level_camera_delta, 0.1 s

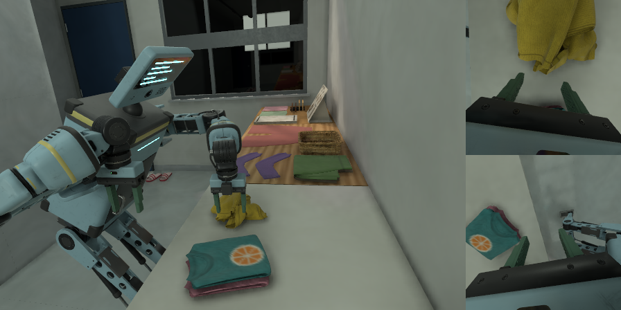R -305 352 687, 0 100 0, -98 1 22, 60. L -41 477 870, 2 100 7, 99 -1 -13, 75. Base. Camera 556, -2 31 95, 100 7 0

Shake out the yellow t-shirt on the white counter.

R500500500 L500522502500500500500 B500500500
